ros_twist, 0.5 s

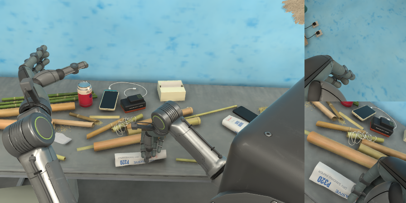R 595 -220 866, -10 22 -97, 80 -56 -21, 11, tips 18 41 148, 25 70 149, 5 70 149, -15 71 145, -33 73 130. L 703 3 1291, 24 -96 15, -97 -24 0, 114, tips 18 13 147, 25 -124 148, 5 -124 149, -15 -125 145, -33 -123 122. Camera 75 338 1641, 55 -61 -57, -71 -70 5

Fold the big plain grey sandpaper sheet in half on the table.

right_twist: {linear: {x: 0.022, y: -0.026, z: -0.068}, angular: {x: 0.01, y: 0.02, z: 0.05}}
right_gripper: {position: 0.011}
right_thumb: {thumb_x: 0.000, thumb_y: 0.000, thumb_z: 0.000}
right_index: {index_x: 0.000, index_y: 0.000, index_z: 0.000}
right_middle: {middle_x: 0.000, middle_y: 0.000, middle_z: 0.000}
right_ring: {ring_x: 0.000, ring_y: 0.000, ring_z: 0.000}
right_little: {little_x: 0.000, little_y: 0.000, little_z: 0.000}
left_twist: {linear: {x: 0.000, y: 0.000, z: 0.000}, angular: {x: 0.00, y: 0.00, z: 0.00}}
left_gripper: {position: 0.114}
left_thumb: {thumb_x: 0.000, thumb_y: 0.000, thumb_z: 0.000}
left_index: {index_x: 0.000, index_y: 0.000, index_z: 0.000}
left_middle: {middle_x: 0.000, middle_y: 0.000, middle_z: 0.000}
left_ring: {ring_x: 0.000, ring_y: 0.000, ring_z: 0.000}
left_little: {little_x: 0.000, little_y: 0.000, little_z: 0.000}
